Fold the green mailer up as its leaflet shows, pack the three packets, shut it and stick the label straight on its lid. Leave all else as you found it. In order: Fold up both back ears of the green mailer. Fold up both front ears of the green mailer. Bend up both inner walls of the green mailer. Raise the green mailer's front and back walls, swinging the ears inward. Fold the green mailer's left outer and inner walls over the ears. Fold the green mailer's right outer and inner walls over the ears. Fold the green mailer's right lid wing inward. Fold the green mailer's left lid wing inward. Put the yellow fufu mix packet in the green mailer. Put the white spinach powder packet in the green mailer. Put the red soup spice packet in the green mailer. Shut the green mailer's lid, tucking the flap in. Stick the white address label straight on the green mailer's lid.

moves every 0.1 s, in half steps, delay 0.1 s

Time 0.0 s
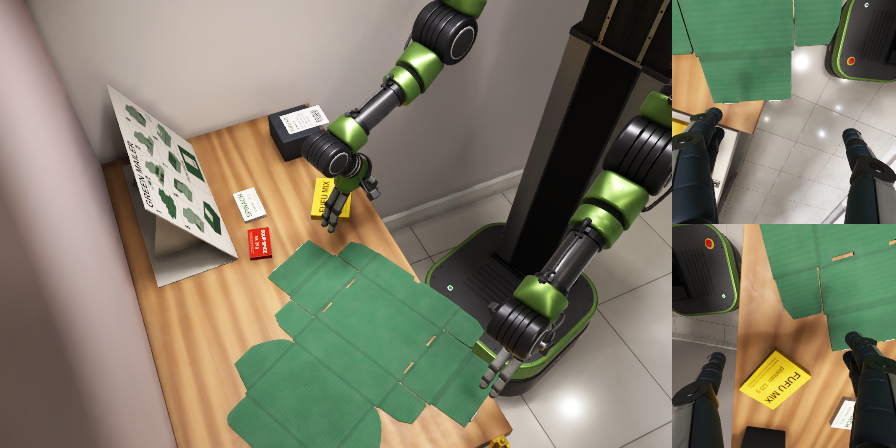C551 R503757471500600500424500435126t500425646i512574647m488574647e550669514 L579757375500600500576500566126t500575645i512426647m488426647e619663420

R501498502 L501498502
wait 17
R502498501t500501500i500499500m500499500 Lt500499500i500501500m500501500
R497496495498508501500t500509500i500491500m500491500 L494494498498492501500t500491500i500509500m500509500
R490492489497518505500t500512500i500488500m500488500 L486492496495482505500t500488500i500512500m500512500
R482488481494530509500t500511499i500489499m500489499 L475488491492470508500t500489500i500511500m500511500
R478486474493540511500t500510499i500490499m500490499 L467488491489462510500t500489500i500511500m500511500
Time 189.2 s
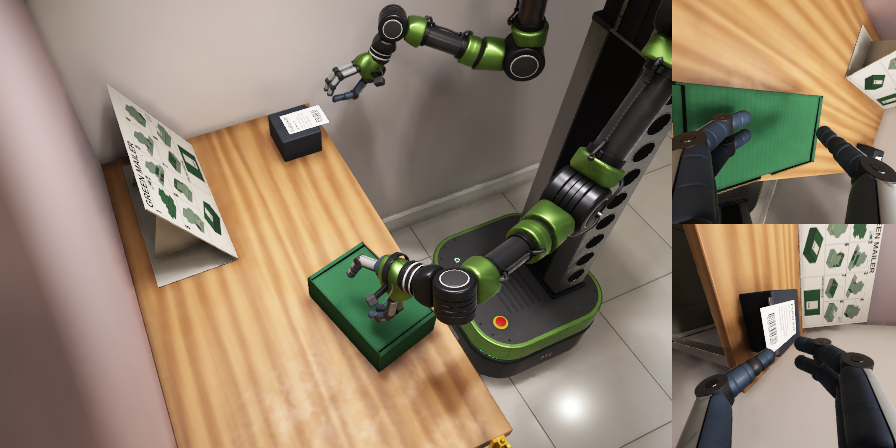C551 R491752565418545464459411482020t500482644i512520646m488519646e613726572 L508746408453585525446450567072t500545646i512456647m488456647e610711438

R490568485484500535500t500501500i500499500m500498500
R470552480489500524500t500498501i500500501m500501501
R454530478494500515500m500501500
R460514481
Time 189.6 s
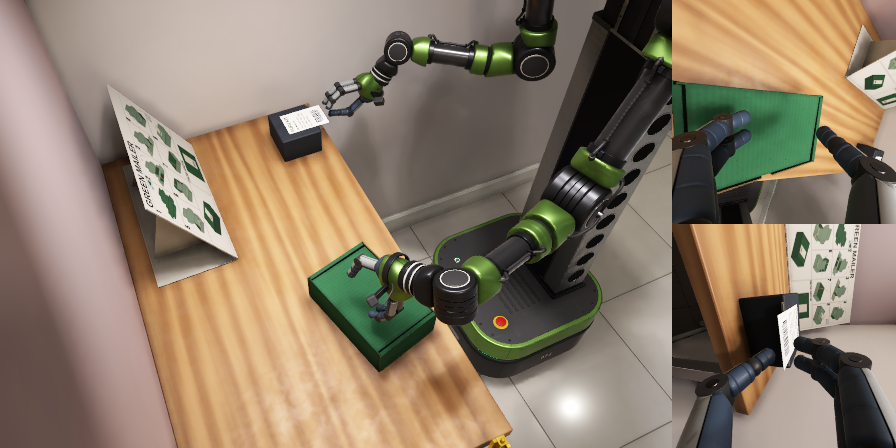C551 R489762562412528460475404489020t500481645i512519646m488518647e619725571 L509746407453585525446450567072t500545646i512456647m488456647e609711438

R474504489
Rt500499500
Rt500504500i500496500m500496500
R500498500i500495500m500495500
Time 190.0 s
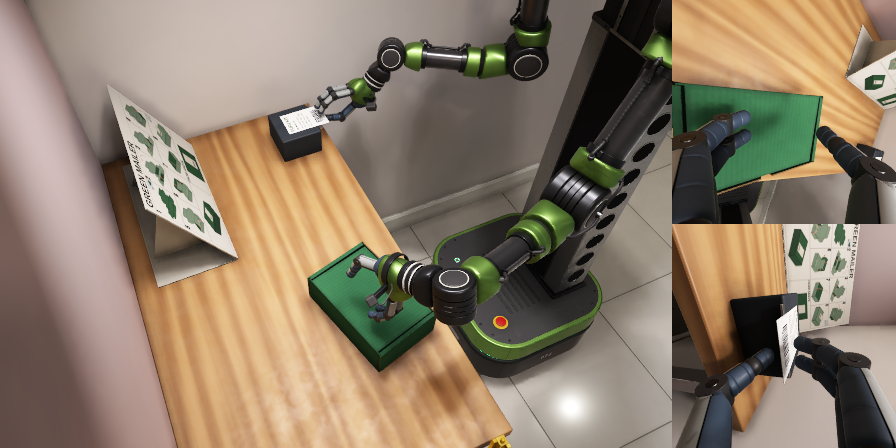C551 R484763560412526460476403489021t500480645i512519647m488519647e615726572 L508746407453585525446450567072t500545646i512456647m488456647e609711438

Rt500505500i500495500m500495500
Rt500505500i500495500m500495500
Rt500505500i500495500m500495500
Rt500505500i500495500m500495500
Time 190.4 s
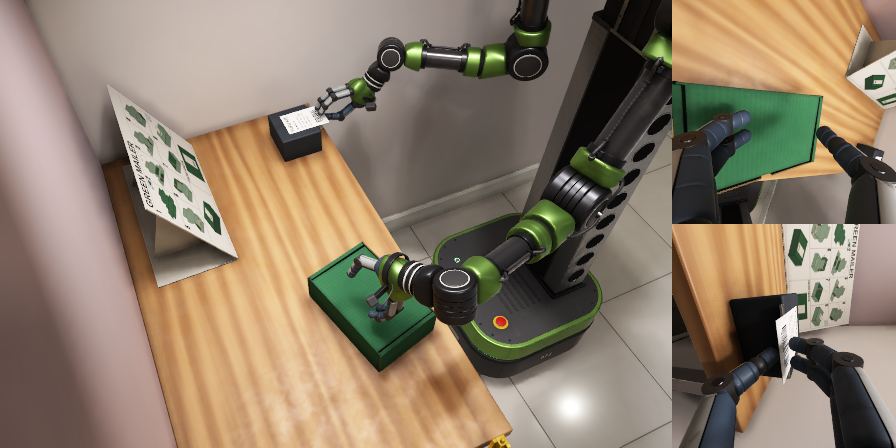C551 R484763560412526460476403489009t500487645i512513647m488513647e615726572 L509746407453585525446450567072t500545646i512456647m488456647e610711438

Rt500505500i500495500m500495500
Rt500505500i500494500m500495500
Rt500505500i500495500m500495500
Rt500503499i500497499m500497499
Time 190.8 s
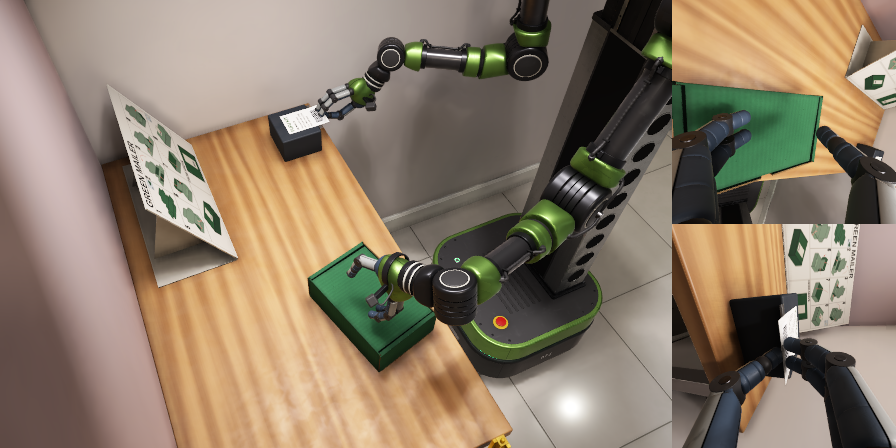C551 R484763560412526460476403489000t500492646i512508647m488508647e615726572 L509746407453585525446450567072t500545646i512456647m488456647e610711438

Rt500507496i500495497m500495497
Rt500510494i500492495m500493496
hold
Rt500509496i500491497m500491497
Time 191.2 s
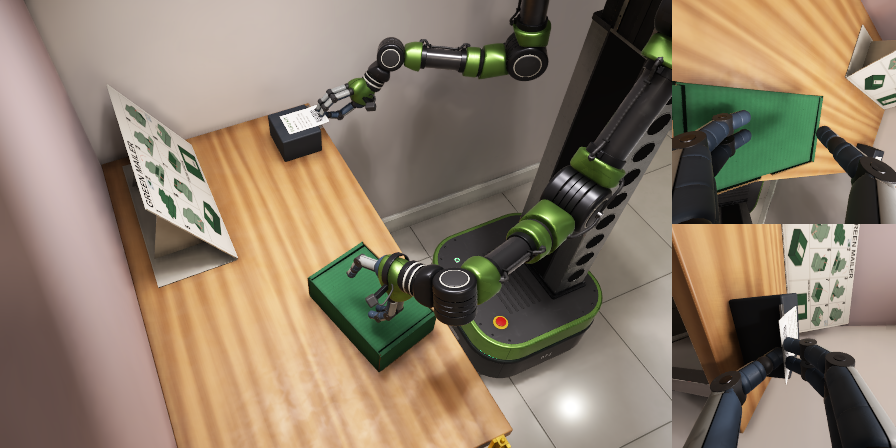C551 R484763560412526460477403489000t500493645i512507646m488507646e615726572 L508746407453585525446450567072t500545646i512456647m488456647e610711438

Ri500491497
hold
hold
R502492501
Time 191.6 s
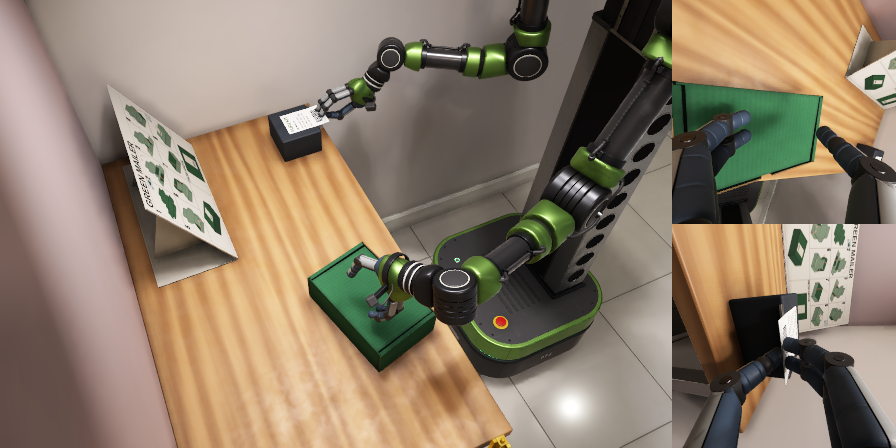C551 R484763560412526460477403489000t500493645i512507647m488507647e615726572 L509746407453585525446450567072t500545646i512456647m488456647e610711438

R500480500
R492444498502500494500
R483408493504500491500
R476380489508500486500
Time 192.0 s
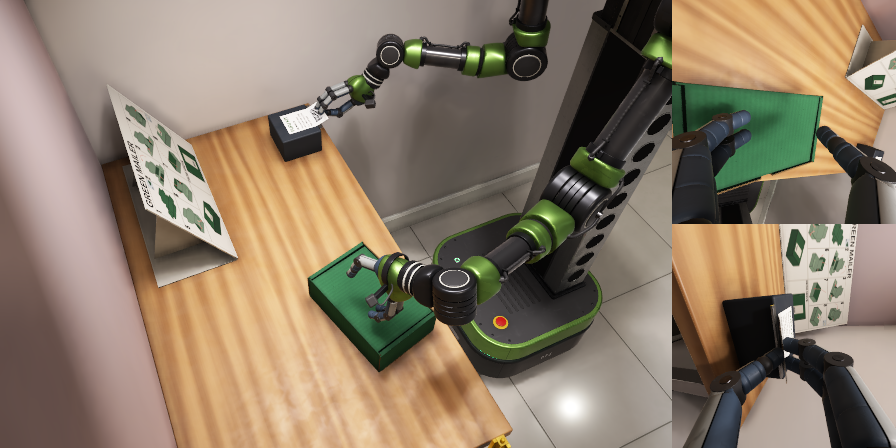C551 R483759560412527460475404489000t500493645i512506647m488506647e615726572 L508746407453585525446450567072t500545646i512456647m488456647e610711438

R472374488508500484500
R478404490
R487442494
hold
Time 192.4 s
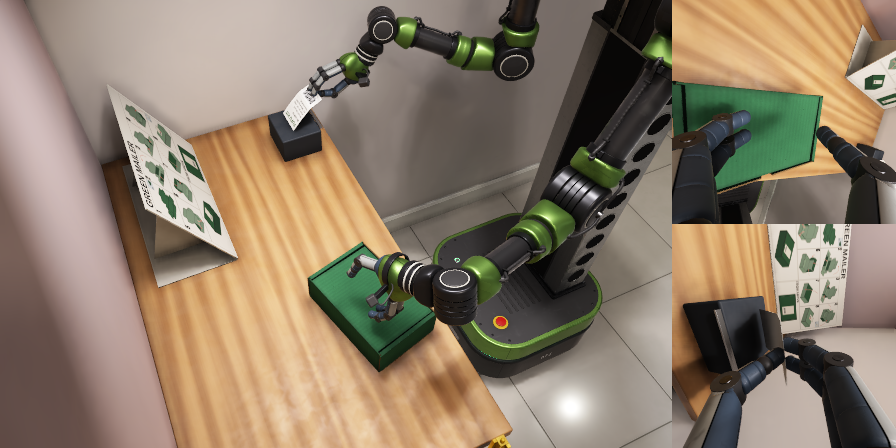C551 R479742558415535462468406485000t500493645i512506647m488506647e606726573 L509746407453585525446450567072t500545646i512456647m488456647e610711438

R500490500
R502496501500500500500
hold
R501498496
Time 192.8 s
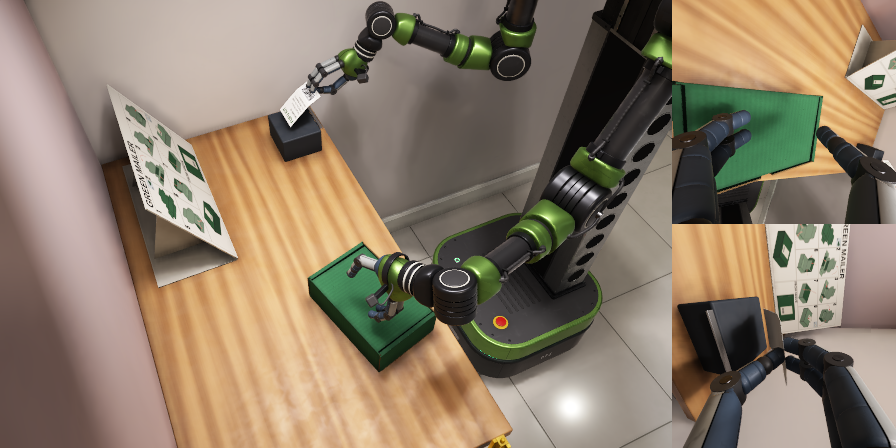C551 R479740558415536462467407485000t500493645i512506647m488506647e604727573 L509746408453585525446450567072t500545646i512456647m488456647e610711438

R505500474500498500500
R509500444
R516500409500494500500
R521498379500494500500
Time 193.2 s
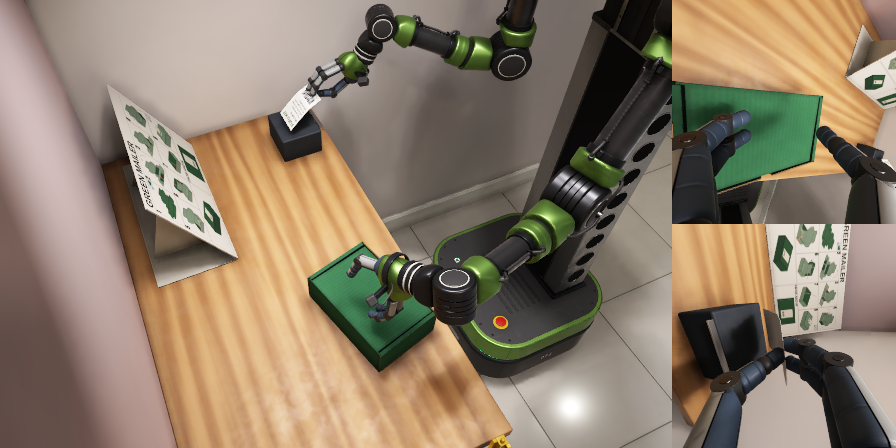C551 R479740553415536461467407485000t500493645i512506647m488506647e604727573 L508746408453585525446450567072t500545646i512456647m488456647e610711438

R524498362499492502500
R526498354499492502500
R527500352498492501500
R527498352498490499500
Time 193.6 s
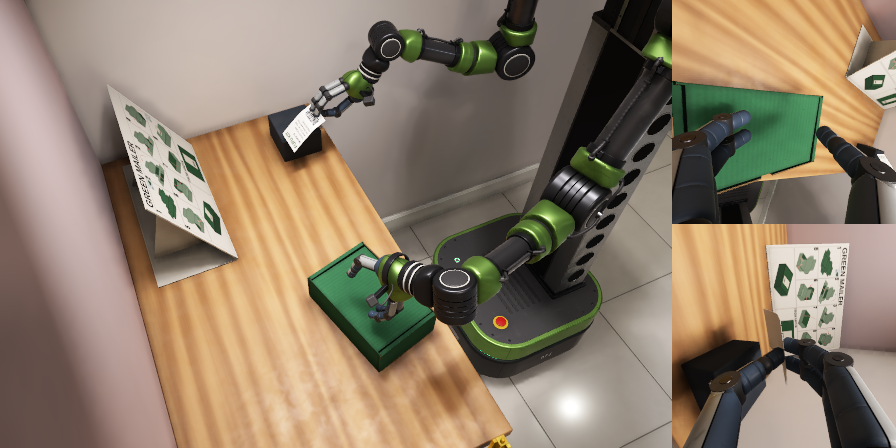C551 R482740536416536459468407484000t500493645i512506647m488506647e605726573 L509746407453585525446450567072t500545646i512456647m488456647e610711438

R527498352498490499500
R529498350500490500500
R531500351500490500500
R535500352
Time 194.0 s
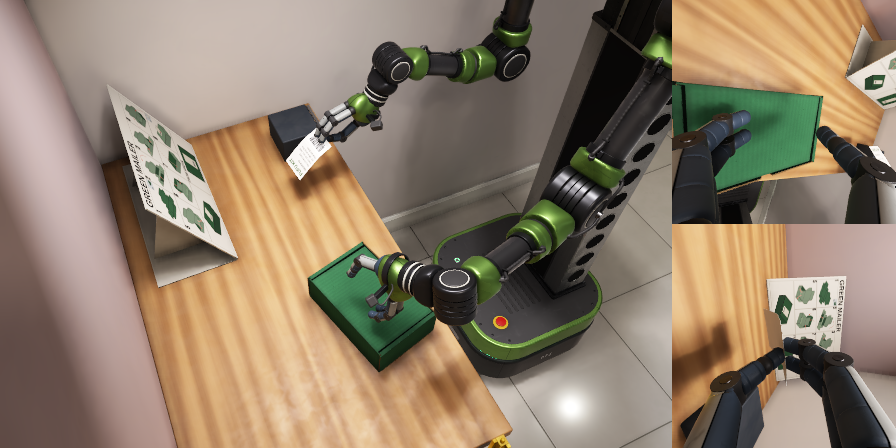C551 R486740513418535455469406483000t500493645i512506647m488506647e601726572 L508746407453585525446450567072t500545646i512456647m488456647e610711438

R539498353498492499500
R541498354498490501500
R543498354499490502500
R547500355500490500500
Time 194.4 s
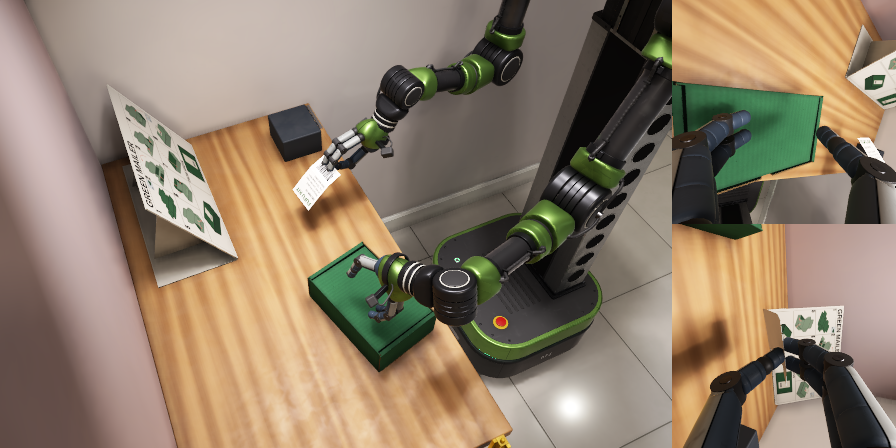C551 R492740487420535451470406482000t500493645i512506647m488506647e595726567 L509746407453585525446450567072t500545646i512456647m488456647e610711438

R548498356500490500500
R550498358500490500500
R552498359498490499500
R554498359498492499500m500491495
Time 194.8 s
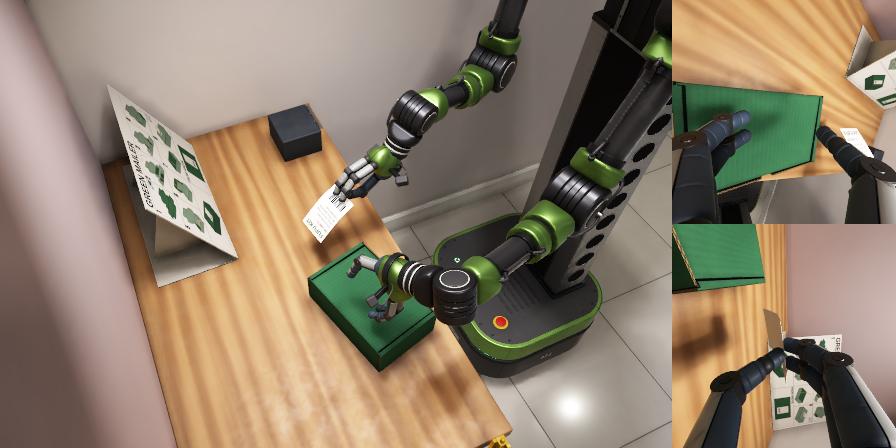C551 R498741464422535447471406480000t500493645i512506647m488506647e590724557 L509746407453585525446450567072t500545646i512456647m488456647e610711438

R556498360498492499500
R558498360500492500500
R558498360500490500500
R556500366500490500500
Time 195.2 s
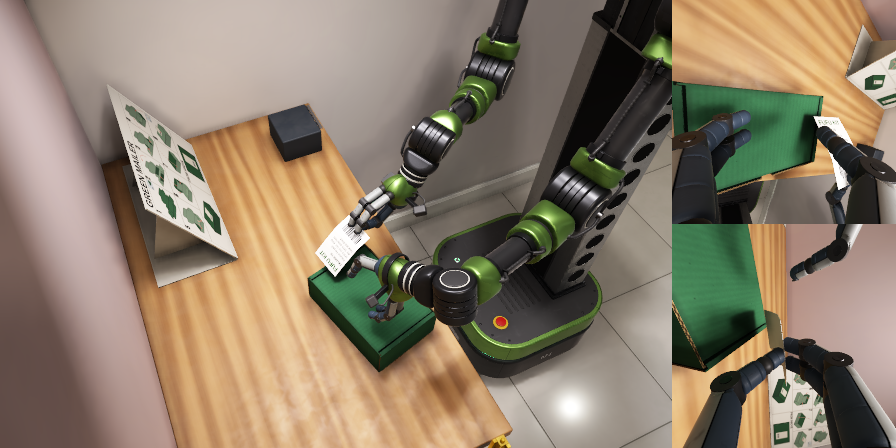C551 R507741442425535444472406479000t500493645i512506647m488506646e587721545 L509746407453585525446450567072t500545646i512456647m488456647e610711438

R550510395503492495500
R543520433509494490500
R530520466509496490500
hold
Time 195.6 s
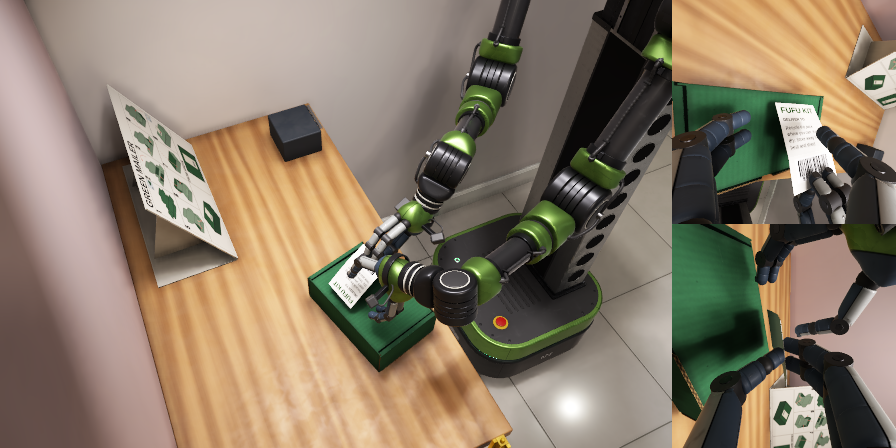C551 R513742427427537442471407477000t500493645i512506647m488506646e585716533 L509746407453585525446450567072t500545646i512456647m488456647e610711438

hold
R504500501501500498500
hold
R501498502
